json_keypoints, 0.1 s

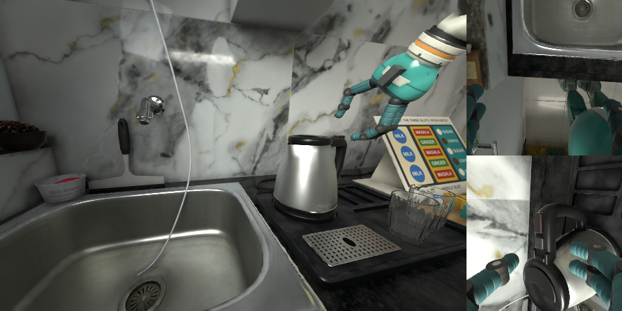R 507 -381 240, 70 4 -71, -70 -13 -70, 55, tips 0 -37 145, 12 35 146, -12 35 146. L 303 318 358, 0 0 -100, 0 -100 0, 126, tips 0 75 145, 12 -74 147, -12 -74 147. Base. Head -13 12. Camera 199 -21 243, 95 -22 -21, -22 -97 0
{"right": {"points": [422.9, -386.0, 325.1, 533.5, -376.1, 266.3, 481.1, -386.0, 213.7], "thumb": [0.0, -36.8, 145.3], "index": [11.5, 35.3, 146.3], "middle": [-11.5, 35.3, 146.3]}, "left": {"points": [303.0, 317.9, 478.0, 302.9, 245.3, 357.8, 303.0, 391.4, 358.3], "thumb": [0.0, 75.1, 145.5], "index": [11.5, -74.0, 146.6], "middle": [-11.5, -74.0, 146.5]}, "base": [0.0, 0.0, 0.000], "head": [-0.226, 0.211]}

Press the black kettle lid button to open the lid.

{"right": {"points": [422.7, -385.9, 324.6, 533.4, -375.9, 265.8, 480.7, -385.8, 213.0], "thumb": [0.0, -37.3, 145.5], "index": [11.5, 34.9, 146.6], "middle": [-11.5, 34.9, 146.6]}, "left": {"points": [302.9, 318.0, 477.9, 302.9, 245.4, 357.6, 303.0, 391.5, 358.1]}, "base": [0.0, -0.1, 0.000]}
